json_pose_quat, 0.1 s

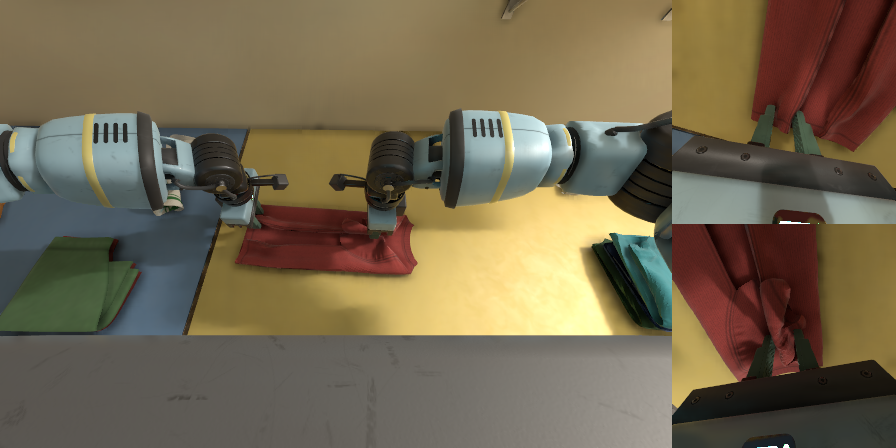R 484 -86 35, 7 -1 -100, 100 -6 7, 28. L 516 185 24, 17 -1 -99, -98 5 -17, 26. Base. Head 0 58. Camera 190 0 517, 53 0 -85, 0 -100 0
{"right": {"position": [0.484, -0.086, 0.035], "rotation": [0.030, 0.728, 0.684, 0.022], "gripper": 0.028}, "left": {"position": [0.516, 0.185, 0.024], "rotation": [0.058, -0.685, 0.723, -0.064], "gripper": 0.026}, "base": [0.000, 0.000, 0.000], "head": [0.000, 1.012]}

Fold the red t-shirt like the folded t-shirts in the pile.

{"right": {"position": [0.476, -0.085, 0.034], "rotation": [-0.018, 0.728, 0.685, -0.022]}, "left": {"position": [0.507, 0.186, 0.024], "rotation": [0.016, -0.688, 0.725, -0.025]}}
